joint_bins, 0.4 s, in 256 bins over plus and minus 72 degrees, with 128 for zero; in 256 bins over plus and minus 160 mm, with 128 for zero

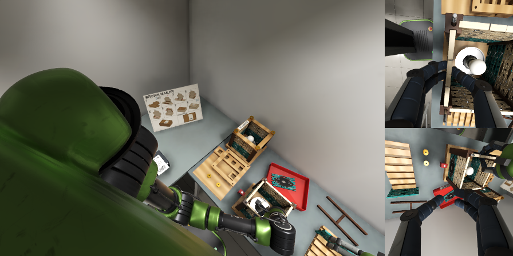R joints 29 -6 135 -10 -108 -122, 389 -343 322, 22 37 -90, -11 93 36, 19, tips 0 -19 145, 12 18 146, -12 18 147. L joints -63 7 94 -37 -84 -130, 347 -130 178, 2 18 -98, 99 -14 -1, 2, tips 0 10 145, 12 -9 146, -12 -9 146. Torso joints 798. Base. Camera 87 46 993, 44 38 -82, 66 -76 0

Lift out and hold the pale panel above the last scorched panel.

128 128 128 128 128 128 40 128 128 128 128 128 128 128 128 128 128 128 133 128 124 126 17 128 152 141 128 106 139 128 106 139 128 128 128 128
